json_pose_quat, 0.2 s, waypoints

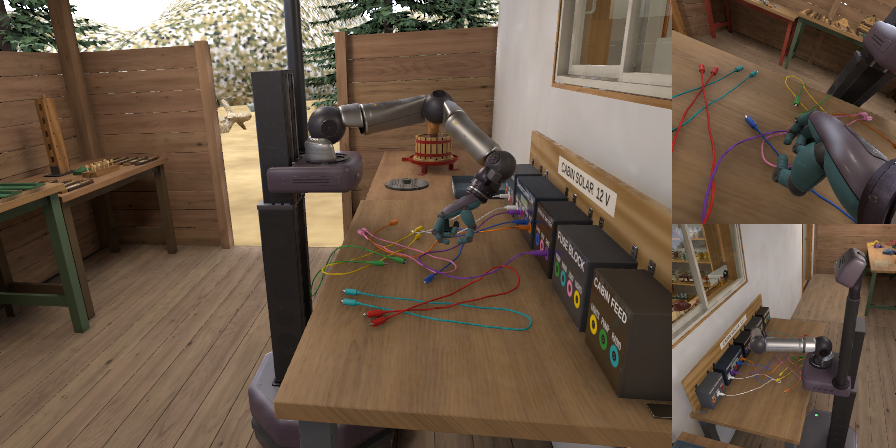R 423 -276 861, -1 -34 -94, -100 3 0, 7, tips 17 31 106, 18 64 108, 6 43 74, -10 40 66, -21 39 59. Base. Camera 321 -1429 1309, -16 93 -32, 99 15 -5
{"arm": {"position": [0.423, -0.276, 0.861], "rotation": [0.125, 0.685, -0.707, 0.120], "gripper": 0.007, "thumb": [0.017, 0.031, 0.106], "index": [0.018, 0.064, 0.108], "middle": [0.006, 0.043, 0.074], "ring": [-0.010, 0.040, 0.066], "little": [-0.021, 0.039, 0.059]}, "base": [0.000, 0.000, 0.000]}

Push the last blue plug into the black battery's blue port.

{"arm": {"position": [0.382, -0.325, 0.848], "rotation": [0.144, 0.549, -0.818, 0.095], "index": [0.018, 0.064, 0.107], "little": [-0.020, 0.039, 0.059]}}
